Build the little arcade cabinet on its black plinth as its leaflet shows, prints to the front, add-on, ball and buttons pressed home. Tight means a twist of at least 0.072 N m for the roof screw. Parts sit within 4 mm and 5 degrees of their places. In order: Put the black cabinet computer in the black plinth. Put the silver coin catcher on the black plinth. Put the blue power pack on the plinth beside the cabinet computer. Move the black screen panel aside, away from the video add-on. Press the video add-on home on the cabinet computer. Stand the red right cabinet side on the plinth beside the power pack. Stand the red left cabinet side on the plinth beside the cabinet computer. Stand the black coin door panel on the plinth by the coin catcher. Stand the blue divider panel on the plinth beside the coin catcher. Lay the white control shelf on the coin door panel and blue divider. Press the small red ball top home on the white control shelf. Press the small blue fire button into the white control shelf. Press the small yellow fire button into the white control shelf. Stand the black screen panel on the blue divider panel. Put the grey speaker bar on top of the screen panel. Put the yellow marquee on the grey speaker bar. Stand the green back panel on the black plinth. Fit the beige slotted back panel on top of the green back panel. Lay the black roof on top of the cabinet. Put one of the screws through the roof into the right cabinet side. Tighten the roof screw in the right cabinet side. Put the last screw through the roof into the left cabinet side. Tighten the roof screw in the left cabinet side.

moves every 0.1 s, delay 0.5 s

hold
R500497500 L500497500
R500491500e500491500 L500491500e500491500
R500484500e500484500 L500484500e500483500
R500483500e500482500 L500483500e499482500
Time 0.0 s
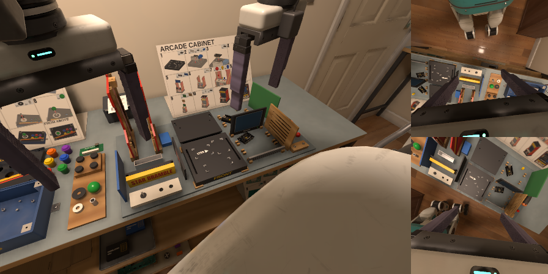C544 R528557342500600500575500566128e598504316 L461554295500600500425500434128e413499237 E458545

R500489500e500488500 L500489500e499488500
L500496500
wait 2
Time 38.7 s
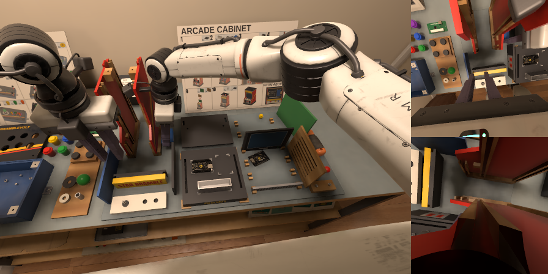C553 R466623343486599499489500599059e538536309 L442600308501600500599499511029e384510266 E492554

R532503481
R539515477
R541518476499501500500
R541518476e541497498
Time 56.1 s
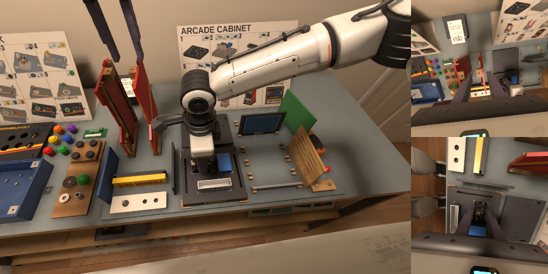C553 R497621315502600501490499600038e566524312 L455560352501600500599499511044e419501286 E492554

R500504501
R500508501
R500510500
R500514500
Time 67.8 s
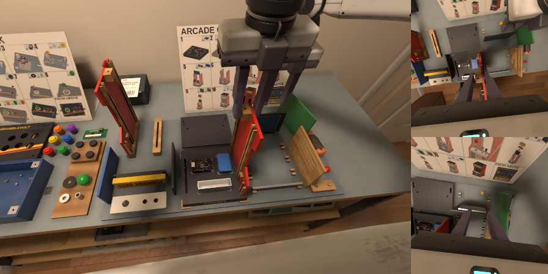C553 R553599357501600500599499511046e599515300 L521568317500600500599500511031e453496286 E492554

R465501496498500500500 L449502521
R449501494498500500500 L448502521
R445502492498500500500e463498515 L448502520e469502496
R447503489498500500480e463498513 L449501520
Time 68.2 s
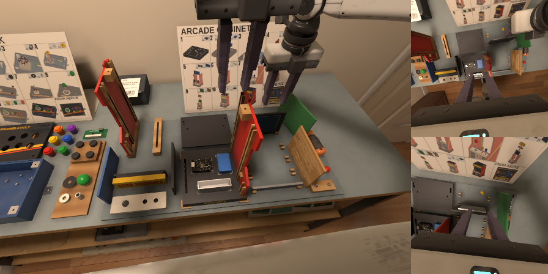C553 R552599357501600501599499510046e599515300 L511555322501600500599499511031e447491284 E492554

R448503485498500500500e465499510 L450500520
R449504481497500501500e466502509 L450501520
R451505478497500501500e467503507 L449502521
R453506475498500500500 L449502521
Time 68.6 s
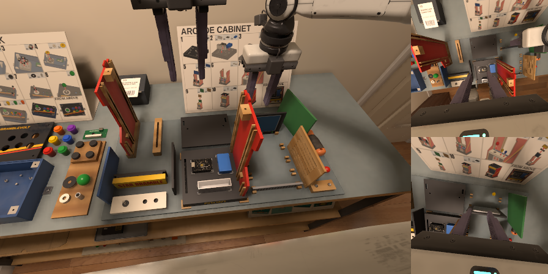C553 R536600355501600498599500510046e591516305 L488556331501600500599499511044e430492284 E492554

R454507471498500500500 L450501520
R457508467497500501500 L455503518
R460509464e473502501 L464506514
R462508462498500500500e473500499 L475507510
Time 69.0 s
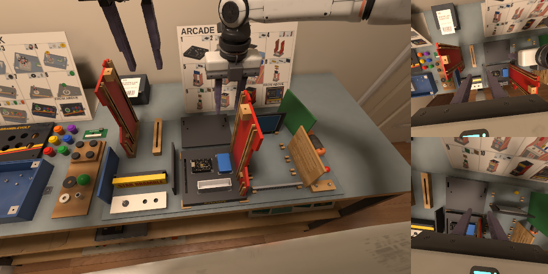C553 R513601348501600494599500510036e574516310 L466557340501600500599499511044e418494282 E492554

R464507460497499500500e474501498 L484506507
R470510463 L491503504
R478512472498500501500
R486511480
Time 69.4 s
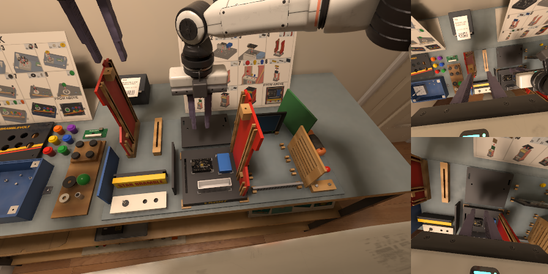C553 R494604334501600490599500510026e561517311 L445558348501600500599499511044e411498281 E492554

R491509487
R495506493
R498502498
hold
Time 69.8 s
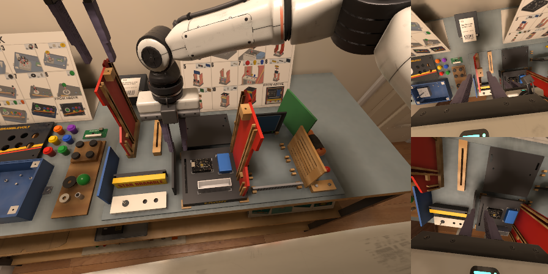C553 R479609318502599487599500511026e549518311 L438560350501600500599499511044e409501282 E492554

hold
R500512498500497500500
R501523496500495499500
R500521497
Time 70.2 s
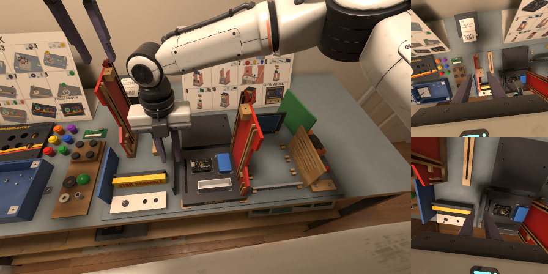C553 R476612313501599486599501511026e545520311 L438560350500600500599499511044e409501282 E492554

R500512500500499500500
L500500500
hold
R500500500500500500474
hold
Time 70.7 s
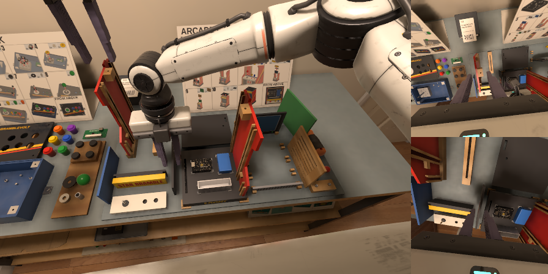C553 R476617312502599486599500515026e544523311 L438560350500600500599500511044e409501282 E492554

hold
hold
hold
hold
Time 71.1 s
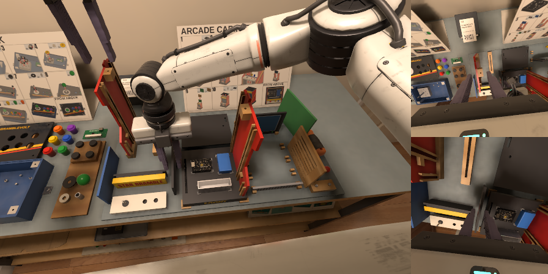C553 R476620312502599486599500516026e544525311 L438560350500600500599499511044e409501282 E492554

hold
hold
L500512500
L500523500
L500526500
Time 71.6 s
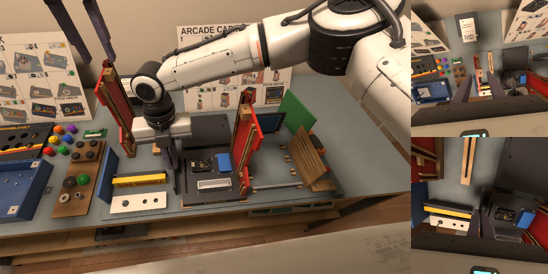C553 R476620312502599486599500516005e544526311 L438560350500600500599499511044e409501282 E492554

L501522500
L500516500
L500509500
L500503500
hold
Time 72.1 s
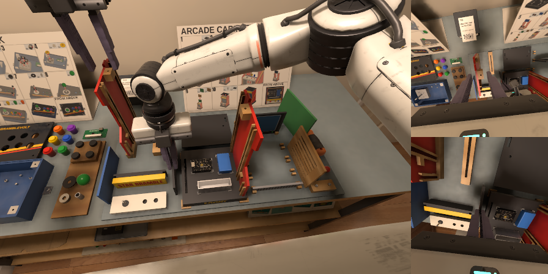C553 R476620312502599486599500516005e544526311 L438566350500600500599500511044e407503282 E492554

L500500500500501500460
L500500500500501500460
L500500500500500500460
hold
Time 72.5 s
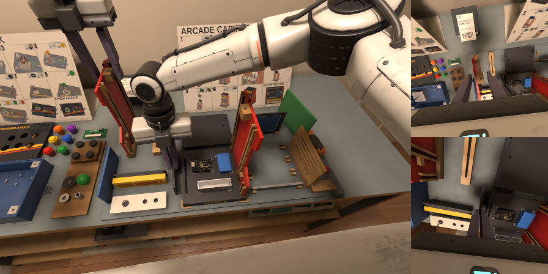C553 R476620312502599486599500516005e544526311 L439572350500600500599500511044e406506282 E492554

L500500500500500500474
hold
hold
hold
hold
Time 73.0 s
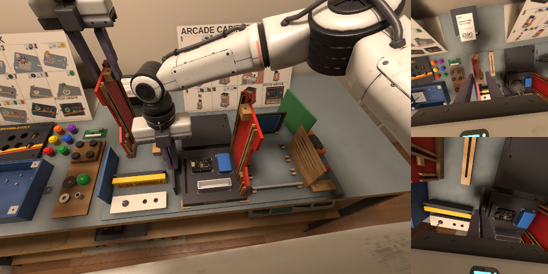C553 R476620312502599486599500516005e544526311 L439572350500600500599500510026e406506282 E492554

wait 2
R502480505500498500500e503486499
R504462512500495500500
R510464525500490501500
R516476535500484502500 L500496500
R519481541500481502500 L501478500
R521482541500480501500 L504459498
R525481538501479501500e509494500 L513459489
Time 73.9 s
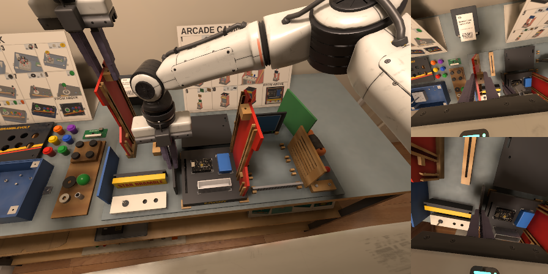C553 R476617313502599486599500517005e544523311 L439572350500600500599500510023e406506282 E492554

R528481536502477502500 L524472481
R532480533502475503500 L534485474e502483492
R535480528501474502500 L541493469
R538479522502474502500 L543496467
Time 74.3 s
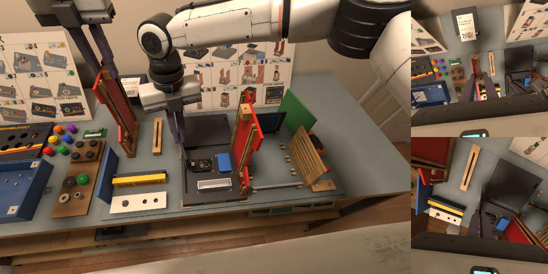C553 R482604327503599487593503538005e550520311 L439568350500600500599500510023e407504282 E492554

R540479515502474502500 L543496467
R544485507502474502500e541491494 L543497467
R547492500502474503500e547492491 L544500467
R547498492502475503500 L543503468
